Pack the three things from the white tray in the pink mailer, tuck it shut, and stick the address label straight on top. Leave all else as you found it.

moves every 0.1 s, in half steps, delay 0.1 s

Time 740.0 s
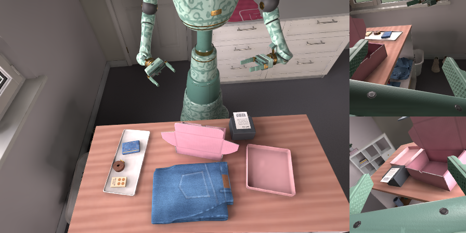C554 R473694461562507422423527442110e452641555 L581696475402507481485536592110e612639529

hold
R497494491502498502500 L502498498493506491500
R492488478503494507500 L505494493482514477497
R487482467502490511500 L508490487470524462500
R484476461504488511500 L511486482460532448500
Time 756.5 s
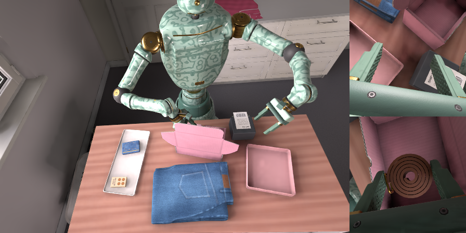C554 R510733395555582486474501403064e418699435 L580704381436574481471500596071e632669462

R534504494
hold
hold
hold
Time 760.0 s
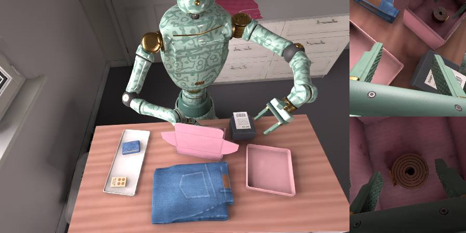C554 R513748394555582484471500404077e421706439 L580704381436574481471500596071e632669462

R415434510500532500500e427470532
R400448517502540500500
R391464520502542500503
R387480517504542501500
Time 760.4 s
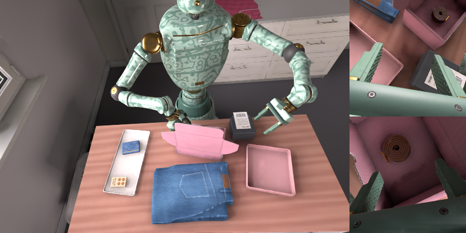C554 R495735397549582471448500414077e406699445 L579704381436574481471500596071e632670462

R385494510504542501503
R383504494504542501500
R386510476504540501500
R389512459502538500500
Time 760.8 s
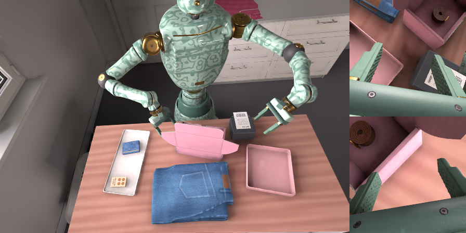C554 R471734397538583459425502434083e390688458 L579704381436574481471500596071e632670462

R395510447500534500505
R401506438500532502500
R406504431500530502500
R407504425498528502500
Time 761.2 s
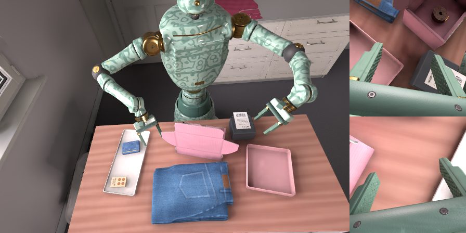C554 R449736385527583452411503455088e385678463 L579704381436574481471500596071e632670462

R410502422498528502504
R412500422498528502500
R414500422498526502500
R414502420497526504500
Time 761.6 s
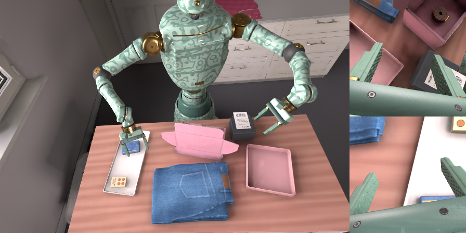C554 R429737369516583447404502474092e386680462 L579704381436574481471500596071e632670462

R414504420497526504500
R416506421498526502500
R422512424498526502500
R440522437498520502500
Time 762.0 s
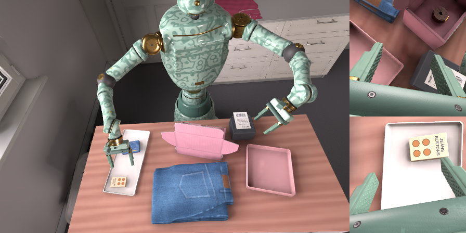C554 R409739350504583444400501495092e393687452 L579704381436574481471500596071e632670462

R463528455498512502500
R484520477
R497508493
hold
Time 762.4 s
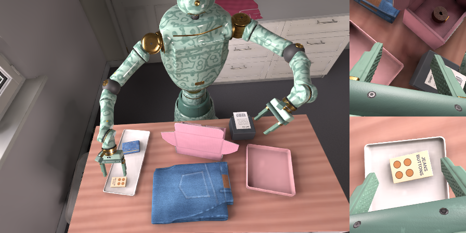C554 R404743344500582443400501500092e398690447 L579704381436574481471500596071e632670462

hold
hold
hold
R500518488
R500540478500500500497
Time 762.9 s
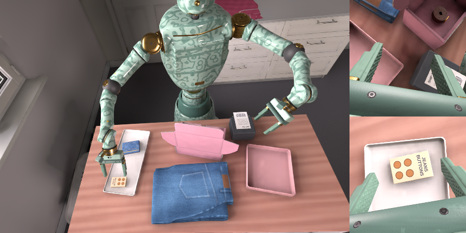C554 R404743344500582443400500500092e398690447 L579704381436574481471500596071e632670462

R502554478
R501552482
R499546492
R498536498500500502497
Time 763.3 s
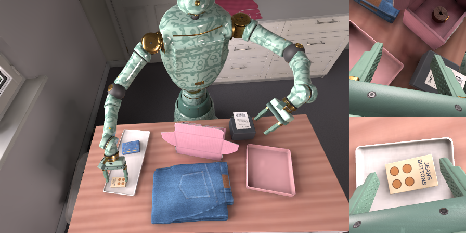C554 R404753339500582443400500500089e405695442 L579704381436574481471500596071e632670462

R500522500
R500508500500502500497
hold
hold
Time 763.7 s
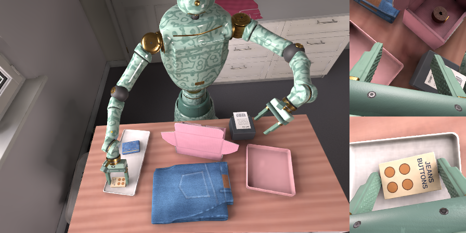C554 R404758339500582443400500500083e408697441 L579704381436574481471500596071e632670462

hold
R500500500498500500497
hold
R500498502500500500497
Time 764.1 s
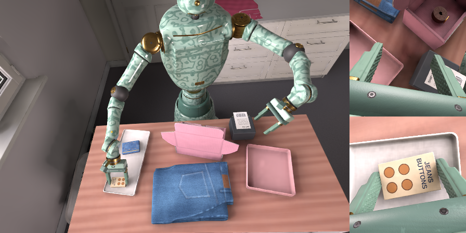C554 R404758339500582442400500501080e408697441 L579704381436574481471500596071e632670462

R500498502
R500498500500500500497
hold
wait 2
R507474509500498500500
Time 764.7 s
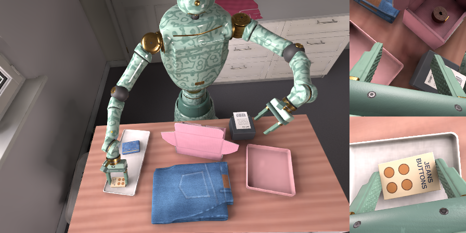C554 R404758339500582443400500501077e408697441 L579704381436574481471500596071e632670462

R517450519500494500500
R538442541500488498500
R560448563502482498500
R574460578505476497500
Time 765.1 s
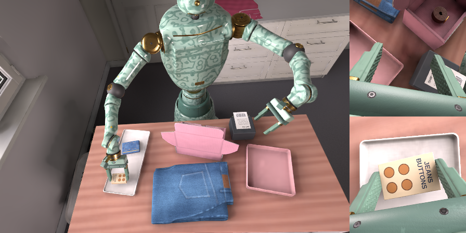C554 R410749344504582443400501495077e398692449 L579704381436574481471500596071e632670462

R579472583505474497500
R581478583503474496500
R581480585503474496500
R581482585503474496500
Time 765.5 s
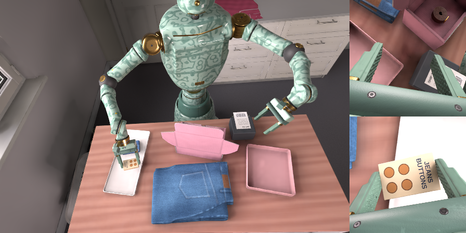C554 R426743361515583446403502477077e389686458 L579704381436574481471500596071e632670462

R583482583505476495500
R583482583505474495500
R583482583503474496500
R586480580503474496500
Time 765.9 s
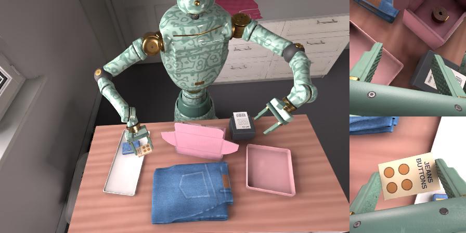C554 R443739378526583451408505460077e385680463 L579704381436574481471500596071e632670462

R590480577503472496500
R594480569502470498500
R599480562502468498500
R606480547500468498500
